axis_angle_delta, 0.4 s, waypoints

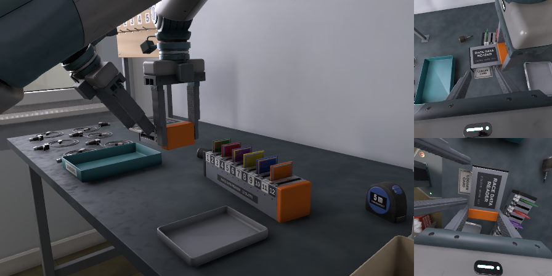R 563 -142 141, 0 0 -100, 99 -12 0, 75. L 515 -64 166, 61 -7 -79, -12 -99 0, 71. Camera 30 -720 329, 71 66 -24, 67 -74 -3

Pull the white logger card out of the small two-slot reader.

right position: 0.0 0.0 0.1; rotation: 0.98 -0.22 -0.02 0.3; gripper: 6.4
left position: 0.0 0.0 0.0; rotation: 0.67 0.75 0.00 0.1; gripper: 4.3
